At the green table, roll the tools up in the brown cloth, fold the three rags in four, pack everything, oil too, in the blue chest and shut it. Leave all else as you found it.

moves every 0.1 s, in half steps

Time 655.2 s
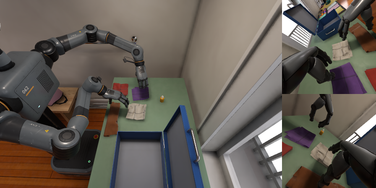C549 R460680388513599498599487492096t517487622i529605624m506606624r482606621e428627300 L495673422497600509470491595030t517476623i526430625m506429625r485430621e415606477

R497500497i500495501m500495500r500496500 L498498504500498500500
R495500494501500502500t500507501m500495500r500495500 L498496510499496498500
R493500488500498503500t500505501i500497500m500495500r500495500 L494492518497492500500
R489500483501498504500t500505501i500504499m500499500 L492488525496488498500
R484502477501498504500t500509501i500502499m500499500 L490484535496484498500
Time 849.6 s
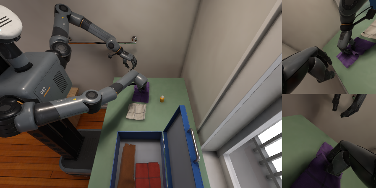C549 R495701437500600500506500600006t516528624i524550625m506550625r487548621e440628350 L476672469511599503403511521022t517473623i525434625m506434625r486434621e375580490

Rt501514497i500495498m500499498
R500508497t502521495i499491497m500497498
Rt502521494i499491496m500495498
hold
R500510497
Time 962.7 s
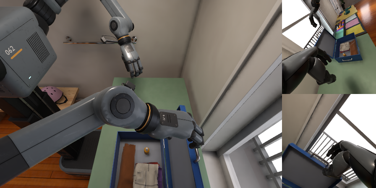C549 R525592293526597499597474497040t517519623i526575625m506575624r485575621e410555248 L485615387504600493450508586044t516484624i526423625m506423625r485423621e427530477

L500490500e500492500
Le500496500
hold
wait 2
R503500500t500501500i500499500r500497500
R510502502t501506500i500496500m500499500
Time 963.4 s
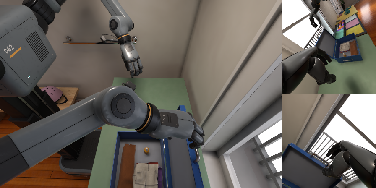C549 R526592293526597500597474497039t517519623i526575625m506575624r485573621e410554248 L485614387504600493450508586044t516484624i526423625m506423625r485423621e427529477

R521504503500500503500t500502500i500498500m500498500r500499500
R528508505498500504500t500504500i500497500r500499500
R531512506498500504500t501510498i500494499m500496499
R531516506501500504500t500499500i500499500m500498500
R529518504i500502500
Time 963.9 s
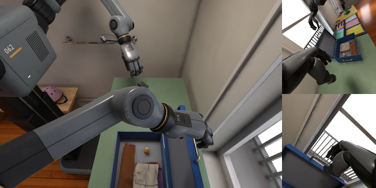C549 R533595294522597499597478497028t517526623i526570624m506572624r485572621e417557252 L485615387504600493450508586044t516484624i526423625m506423625r485423621e427529476

R527518504500500503500
R523518502
R520520502
R515524503
R513526503
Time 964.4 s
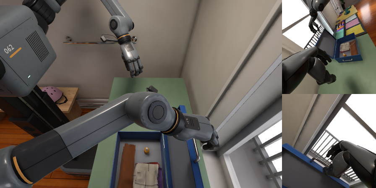C549 R539601295521598499598479497034t517522623i526572625m506572624r485572621e423561256 L485614387504600493450508586044t516484624i526423625m506423625r485423621e427529476

R510528500
R508528501
R506530501
R504528499
R503522500
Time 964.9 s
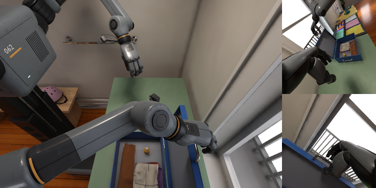C549 R541609294521598499598479497034t517522623i526572625m506572624r485572621e424565257 L485614387504600493450508586044t516484624i526423625m506423625r485423621e427529477

R501512502
hold
hold
hold
R500502500499502506500t500504500i500495500m500495500r500496500
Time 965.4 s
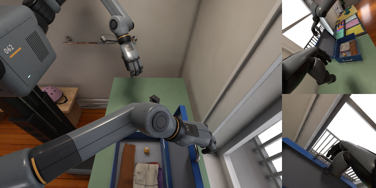C549 R541610295521598499598479497033t517522623i526572625m506571624r485572621e425566257 L485614387504600493450508586044t516484624i526423625m506423625r485423621e427529477

R502504499500502510500
R503504500502500512500t500504500i500495500m500495500r500495500
R503504500500500513500t500504500i500495500m500495500r500496500
R501502502499500511500i500495500m500495500r500496500
R502502499500500510500t500503500i500495500m500495500r500496500
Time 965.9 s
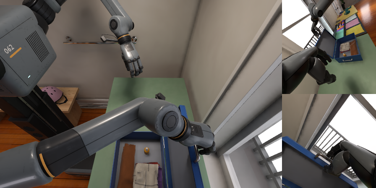C549 R541611295510599499599490496019t517528623i525564625m506563624r486565621e428564260 L485614387504600493450508586044t516484624i526423625m506423625r485423621e427529477

R500502500501500507500t500503500i500495500m500495500r500496500
Rt500504500i500495500m500495500r500496500
Rt500504500i500495500m500495500r500496500
Rt500504500i500495500m500495500r500495500
Rt500504500i500495500m500495500r500495500
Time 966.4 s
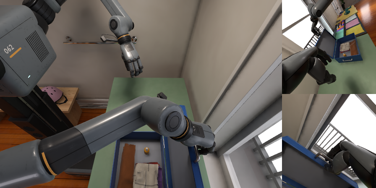C549 R541611295508600500600492496006t517533623i524556625m506555625r486558621e429564261 L485614387504600493450508586044t516484624i526423625m506423625r485423621e427529477

Rt500504500i499494500m500495500r500495500
R500500500t500504500r500495500
Rt500502500i500497499m500500499r501493500
Rt501509497i500494497m500499499r500497500
Rt502515494i499492496m500498498r500498499
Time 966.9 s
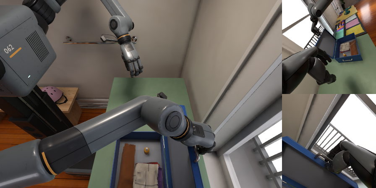C549 R541611295508600500600492496001t517535624i524553625m506551624r487553622e429564261 L485614387504600493450508586044t516484624i526423625m506423625r485423621e427529477

Rt502516494i499492496m500497498r500496498
Rt501512496i499493497m500497499
Rr500498499
hold
Ri499492497
Rm500498499
Rr500499500
hold
hold
Rr500498499
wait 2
R497496500
Rr500499500
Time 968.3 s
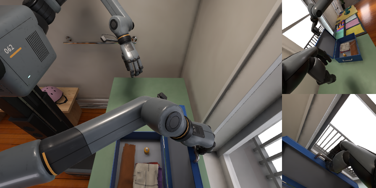C549 R541611295508600500600492496000t517541622i524551624m506549623r487551621e429564261 L485614387504600493450508586044t516484624i526423625m506423625r485423621e427529477

hold
hold
R493496501500500497500r500498499e491492492
R484494503501498494500
R476492502499498493500
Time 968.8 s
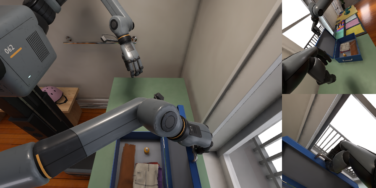C549 R539611295511599500599489497000t517541622i524551624m506549623r487551621e427563259 L485615387504600493450508586044t516484624i526423625m506423625r485423621e427529477

R472492500499500493500
R468492503501500494500
R466492503501500494500i499492497
R464492501499500493500
R463492502499500493500t502511496m500498499
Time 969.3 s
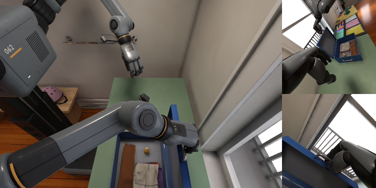C549 R531610295517599499598483497000t517540622i524551624m506549623r487551621e419563253 L485615387504600493450508586044t516484624i526423625m506423625r485423621e427529477

R460494502499500493500
R460494502501500492500
R460496502500500490500i499491497
R459496503498500491500
R459494503499500493500m500498499
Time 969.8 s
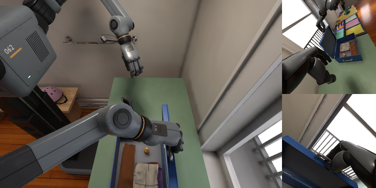C549 R521610295525597499597475497000t517540622i524550625m506549623r487551621e410562248 L485615387504600493450508586044t516484624i526423625m506423625r485423621e427529477

R460494502499500493500i499491496
R463496502499500493500t502513495m500498499r500499500
R463496502499500493500e474488488
R466496503501500494500e474486490
R468498503501500494500r500498499e476486494
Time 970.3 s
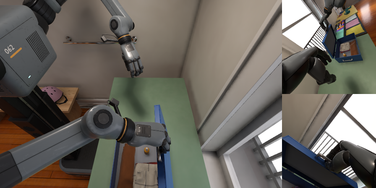C549 R512611295531595499595469497000t517539622i524550624m506548623r487551622e401560245 L485615387504600493450508586044t516484624i526423625m506423625r485423621e427529477

R471498503499500496500
R474496503499500496500
R483494504
R490490503
hold
